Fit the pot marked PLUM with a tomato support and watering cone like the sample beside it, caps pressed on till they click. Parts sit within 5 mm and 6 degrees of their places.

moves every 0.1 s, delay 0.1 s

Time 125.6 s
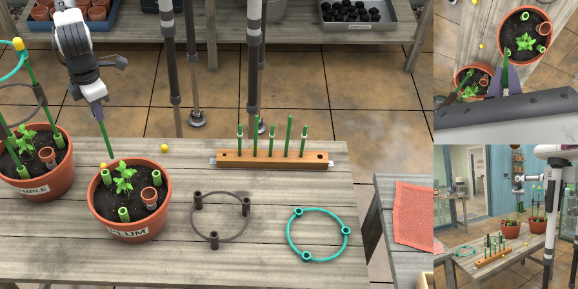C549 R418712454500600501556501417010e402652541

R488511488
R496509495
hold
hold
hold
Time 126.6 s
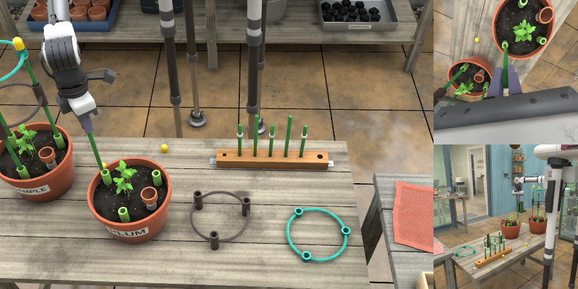C549 R415719452499600500556501417010e401656541

R501519501e498507502
R500519500e499506500
R500518500
R500518500
R500517500
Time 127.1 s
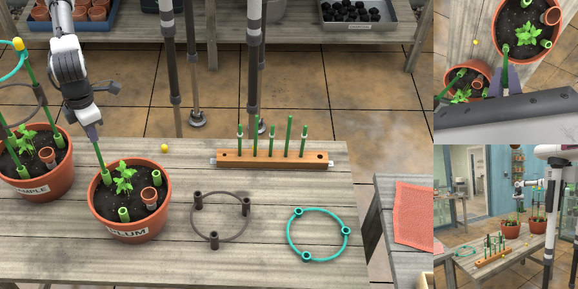C549 R416729452499600500556501417010e400661541

R500515500
R500509500
hold
hold
R500500500500500500522
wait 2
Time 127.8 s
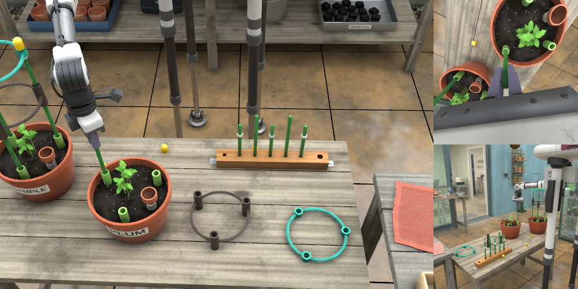C549 R416733452499600500556501417010e400663540

hold
hold
hold
hold
hold
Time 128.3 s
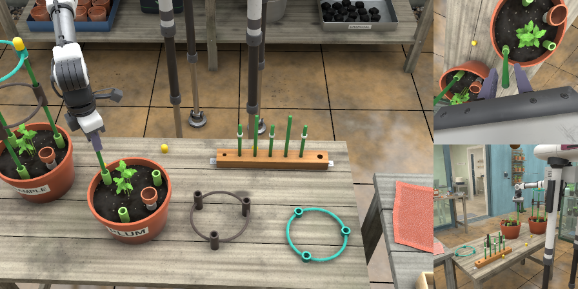C549 R416733452499600500556501417032e400663540

R500490500
R501480500e501487502
R505470502e501483504
R512467505e501482505
R527480510500498500500e500486506
